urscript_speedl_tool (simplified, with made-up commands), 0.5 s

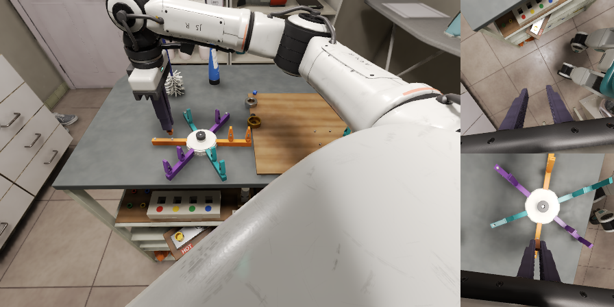R -168 368 411, 0 100 0, -1 0 -100, 10. L -328 273 17, 0 100 0, 95 0 -33, 40. Base. Head -42 50. Camera 451, 0 77 64, 100 0 0

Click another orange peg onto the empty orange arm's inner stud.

right: speedl(in_tool([-0.001, 0.000, 0.057, 0.00, 0.00, 0.00]), a=5)
right: rq_move(255)
left: speedl(in_tool([0.000, 0.000, 0.000, 0.00, 0.00, 0.00]), a=5)
left: rq_move(175)
set_base([0.000, 0.000, 0.000])
set_head([0.00, 0.00])
